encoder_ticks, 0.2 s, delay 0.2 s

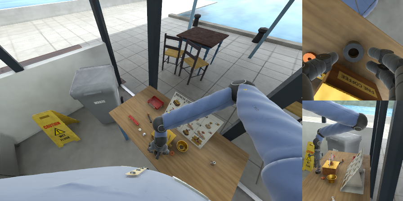R joints 74 9 -123 122 -66 -32 110, 364 37 61, 0 1 -100, -2 100 1, 57, tips 0 -40 177, 15 39 178, -15 39 178. Torso joints 896. Camera 131 19 947, 61 19 -77, 29 -96 0
2891,2149,643,3440,1295,1678,3302,57,0,-40,177,15,39,178,-15,39,178,896

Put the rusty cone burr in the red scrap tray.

2916,2143,653,3468,1278,1699,3336,57,0,-40,177,15,39,178,-15,39,178,895
